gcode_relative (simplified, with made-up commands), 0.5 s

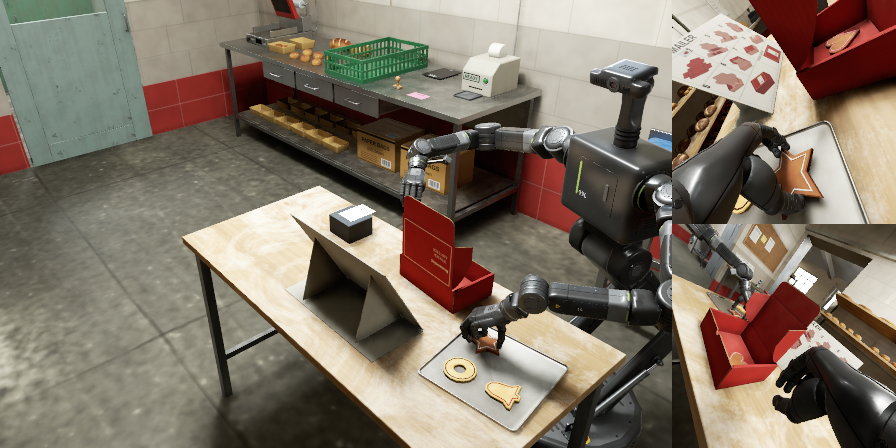R 490 -335 973, 22 36 -91, 48 77 42, 10, tips 15 34 124, 21 59 125, 4 59 125, -12 60 121, -27 62 110. L 540 196 850, 2 -1 -100, -71 70 -2, 61, tips 15 -4 124, 25 -81 125, 5 -79 125, -10 -42 56, -22 -42 51. Base. Camera 1229 1161 1879, -25 -83 -50, -95 31 -4

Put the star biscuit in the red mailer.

T1 G91 G1 X-0.4 Y0.1 Z0.2 A0.0 B0.0 C0.0 S9.2
T2 G91 G1 X-0.1 Y0.0 Z28.7 A0.0 B0.0 C0.0 S46.0
